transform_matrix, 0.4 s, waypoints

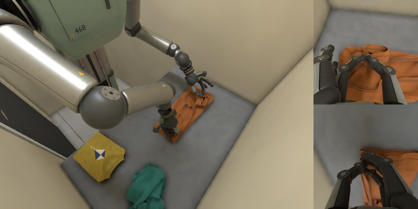R 454 55 51, 33 -1 -94, -94 -1 -33, 0, tips 0 -4 145, 23 -2 144, 0 13 148, -23 -2 144. L 435 360 83, 72 0 -70, 0 -100 0, 0, tips 0 8 146, 23 -81 144, 0 -8 148, -23 -80 145. Base. Camera 613 -236 785, -39 42 -82, 75 66 -2
right matrix: 0.003 -0.943 0.332 0.454 -1.000 -0.006 -0.008 0.055 0.010 -0.332 -0.943 0.051; gripper: 0.000; thumb: 0.000 -0.004 0.145; index: 0.023 -0.002 0.144; middle: 0.000 0.013 0.148; ring: -0.023 -0.002 0.144
left matrix: 0.698 0.004 0.716 0.435 0.002 -1.000 0.003 0.360 0.716 0.000 -0.698 0.083; gripper: 0.000; thumb: 0.000 0.008 0.146; index: 0.023 -0.081 0.144; middle: 0.000 -0.008 0.148; ring: -0.023 -0.080 0.145
base: 0.000 0.000 0.000

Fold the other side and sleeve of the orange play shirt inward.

right matrix: 0.003 -0.922 0.387 0.439 -1.000 -0.007 -0.009 0.056 0.011 -0.387 -0.922 0.042; thumb: 0.000 0.008 0.138; middle: 0.000 -0.001 0.143; ring: -0.023 -0.003 0.143
left matrix: 0.661 0.002 0.750 0.408 0.002 -1.000 0.002 0.361 0.750 0.000 -0.661 0.060; thumb: 0.000 0.000 0.142; index: 0.023 -0.080 0.144; middle: 0.000 0.005 0.143; ring: -0.023 -0.079 0.145
